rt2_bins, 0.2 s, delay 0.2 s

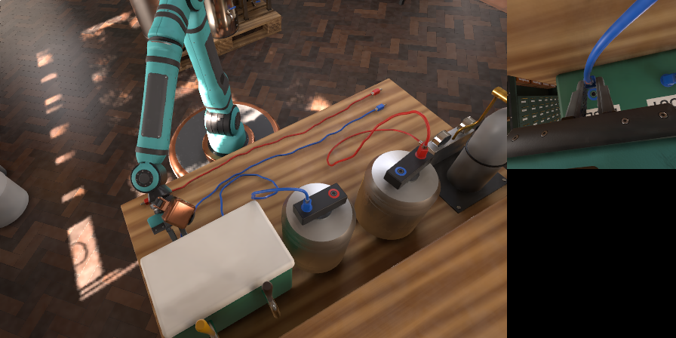R 614 -368 53, 80 -3 -59, 3 100 0, 16. Camera 1039 -292 893, -53 22 -82, 50 86 -10

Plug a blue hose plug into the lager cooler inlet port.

0 134 127 129 128 126 128 255
